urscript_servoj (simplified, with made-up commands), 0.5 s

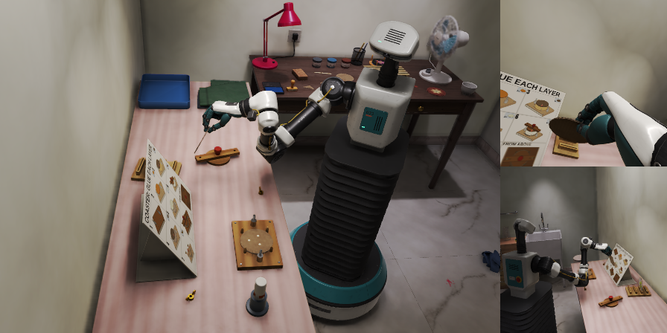R joints 47 29 109 -35 -109 46, 467 -517 304, 24 -44 -86, 12 -87 48, 0, tips 15 42 124, 24 52 126, 6 54 125, -10 42 56, -22 42 51. Torso joints 249. Base. Camera 1548 48 1079, -75 -28 -61, -40 91 8
servoj([0.8151, 0.5051, 1.9087, -0.6107, -1.9048, 0.8054])
rq_move(255)
set_thumb([0.015, 0.042, 0.124])
set_index([0.024, 0.052, 0.126])
set_middle([0.006, 0.054, 0.125])
set_ring([-0.010, 0.042, 0.056])
set_little([-0.022, 0.042, 0.051])
set_torso([0.249])
set_base([0.000, 0.000, 0.0000])

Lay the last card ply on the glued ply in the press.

servoj([0.8019, 0.5318, 1.9095, -0.5795, -1.9080, 0.8273])
set_thumb([0.022, 0.082, 0.098])
set_index([0.017, 0.029, 0.113])
set_middle([0.005, 0.034, 0.112])
set_ring([-0.011, 0.042, 0.056])
set_base([0.027, 0.126, 0.0664])
